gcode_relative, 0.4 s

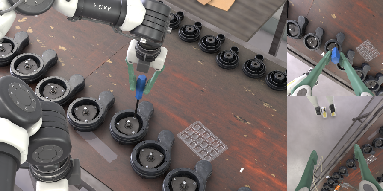R 424 85 406, 0 0 -100, 0 100 0, 124. L 634 557 203, -9 8 -99, 93 -35 -11, 23. Camera 503 -343 1241, 10 64 -77, 99 -12 3

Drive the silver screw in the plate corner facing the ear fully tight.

T2 G91 G1 X1.1 Y1.2 Z0.0 A-4.5 B1.8 C-40.4 S0.0
